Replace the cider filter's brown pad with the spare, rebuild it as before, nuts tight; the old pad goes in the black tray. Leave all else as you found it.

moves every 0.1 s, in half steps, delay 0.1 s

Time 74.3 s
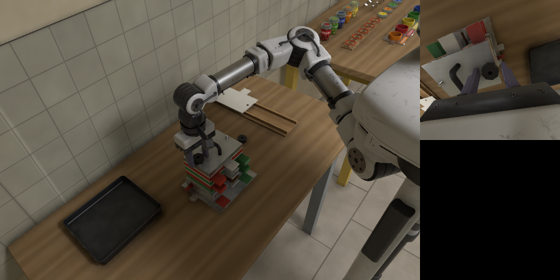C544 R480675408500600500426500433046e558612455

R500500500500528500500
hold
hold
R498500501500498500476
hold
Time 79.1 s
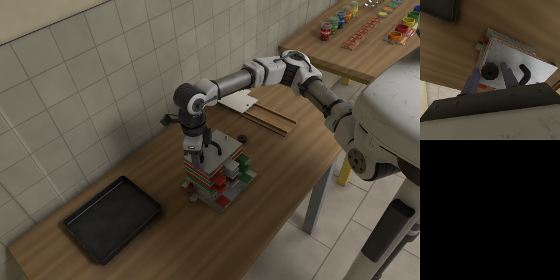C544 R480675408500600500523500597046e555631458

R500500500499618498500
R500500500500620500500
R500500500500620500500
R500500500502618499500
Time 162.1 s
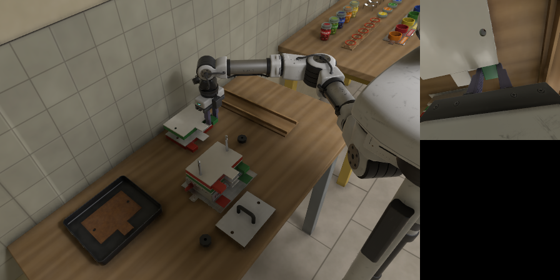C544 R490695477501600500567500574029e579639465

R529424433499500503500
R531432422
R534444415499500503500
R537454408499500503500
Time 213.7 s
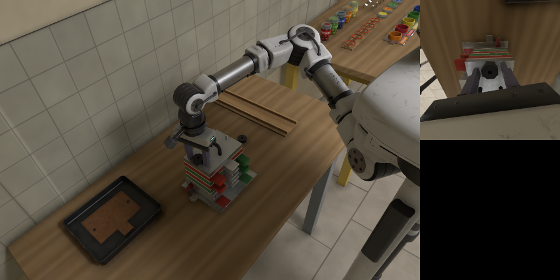C544 R480675408500600500409500542046e558611454

R502500499499384498500
R500500500500384500500
R500500500498382501500
R500500500498382501500
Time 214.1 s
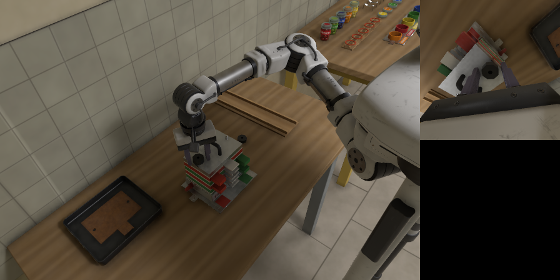C544 R480675408500600500408500461046e557618456

R500500500500382500500
R500500500500382500500e492528503
R499500498500384500500
R500500500500384500500
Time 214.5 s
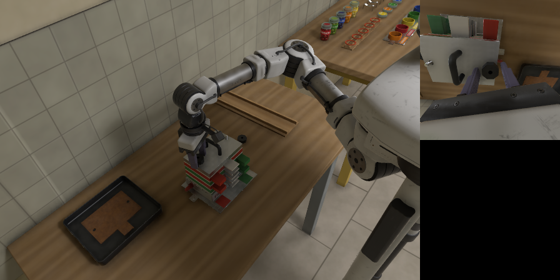C544 R480675408500600500469500405046e556624457

R500500500498382501500
R500502500498382501500
R500500500500384500500
R500500500500384500500
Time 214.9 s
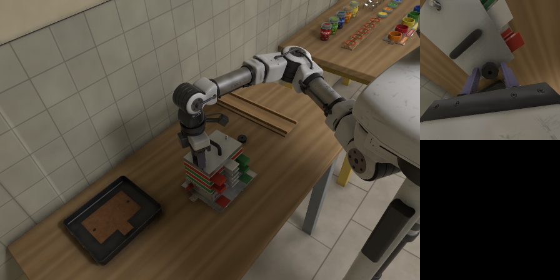C544 R480675408500600500550500414046e556628458

R500500500500382500500
R500500500498382501500e502490499
R500500500500384500500
R501500502500384500500
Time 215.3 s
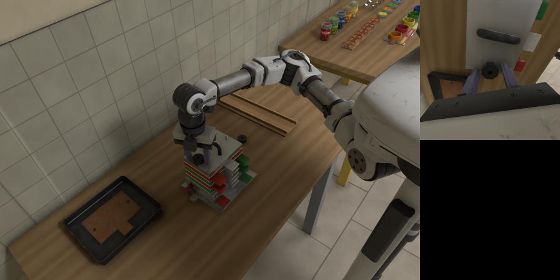C544 R480675408500600500598500480046e555630458

R500500500500382500500
R500500500498382501500e500504500
R502500499500384500500e504484500
R500500500500384500500
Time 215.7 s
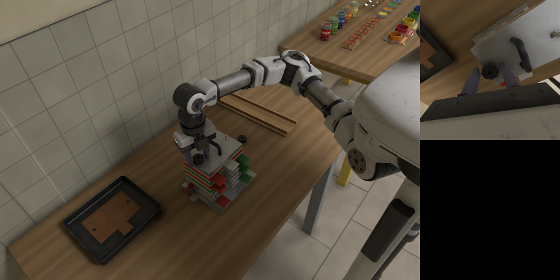C544 R480675408500600500580500560046e555631458

R500500500500382500500
R500500500500382500500
R500500500500408500500
R500500500500454500500
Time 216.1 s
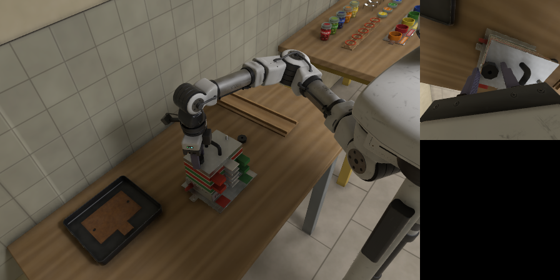C544 R480675408500600500508500600046e555631458

hold
R500500500500498500500
hold
hold
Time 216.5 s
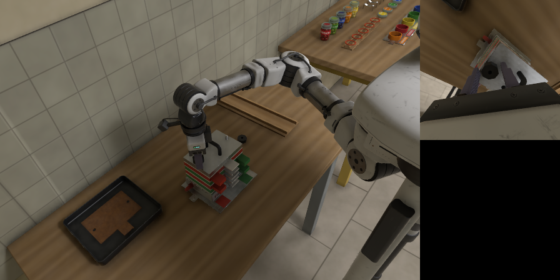C544 R480675408500600500487500599046e555632458

R500500500500502500476
hold
hold
hold
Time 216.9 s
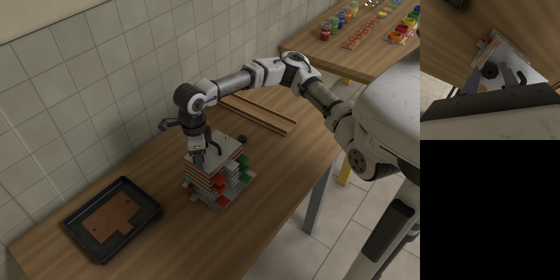C544 R480675408500600500488500599045e555632458

hold
hold
R500500500500524500500
R500500500500570500500
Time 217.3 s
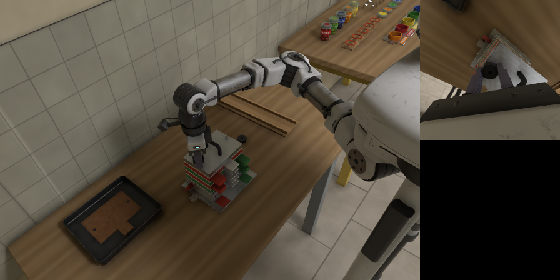C544 R480675408500600500489500599032e555632458

R500500500500604500500
R500500500500616500500
R500500500500616500500
R500500500500618500500
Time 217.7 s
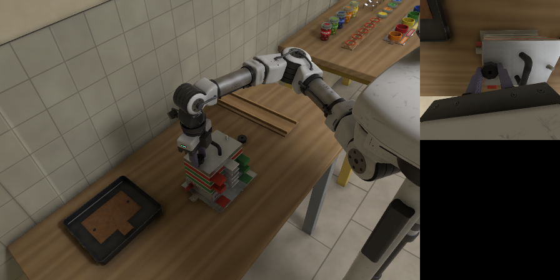C544 R480675408500600500558500582032e556629458

R500500500500618500500
R500500500500618500500
R501498502500616500500
R501498502500616500500
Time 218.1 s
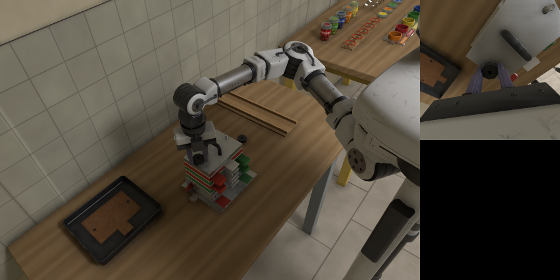C544 R480675408500600500599500511032e556624457

R501498502500618500500
R501498502500618500500
R501498502499618498500
R501498502499618498500e504476495
